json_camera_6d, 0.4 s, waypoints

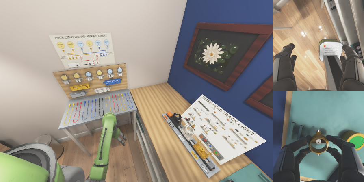R 773 630 398, 1 79 62, -76 40 -50, 38, tips 20 -26 146, 18 28 146, -18 27 146, -18 -27 146. L -161 368 692, 0 79 62, 98 14 -17, 126, tips 18 74 147, 18 -74 147, -18 -74 147, -18 74 147. Base. Camera 794, 0 -79 -62
{"right": {"position": [0.773, 0.630, 0.398], "rotation": [0.645, 0.467, -0.605, -0.764, 0.402, -0.504], "gripper": 0.038, "thumb": [0.020, -0.026, 0.146], "index": [0.018, 0.028, 0.146], "middle": [-0.018, 0.027, 0.146], "ring": [-0.018, -0.027, 0.146]}, "left": {"position": [-0.161, 0.368, 0.692], "rotation": [0.220, -0.603, 0.766, 0.976, 0.137, -0.172], "gripper": 0.126, "thumb": [0.018, 0.074, 0.147], "index": [0.018, -0.074, 0.147], "middle": [-0.018, -0.074, 0.147], "ring": [-0.018, 0.074, 0.147]}, "base": [0.000, 0.000, 0.000]}

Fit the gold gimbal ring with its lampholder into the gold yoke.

{"right": {"position": [0.740, 0.574, 0.403], "rotation": [0.608, 0.487, -0.628, -0.794, 0.377, -0.476], "gripper": 0.024, "thumb": [0.018, 0.007, 0.130], "index": [0.018, -0.019, 0.120], "middle": [-0.018, -0.019, 0.121], "ring": [-0.018, 0.018, 0.121]}, "left": {"position": [-0.161, 0.368, 0.692], "rotation": [0.220, -0.604, 0.766, 0.976, 0.137, -0.172], "gripper": 0.126, "thumb": [0.018, 0.074, 0.147], "index": [0.018, -0.074, 0.147], "middle": [-0.018, -0.074, 0.147], "ring": [-0.018, 0.074, 0.147]}, "base": [0.000, 0.000, 0.000]}
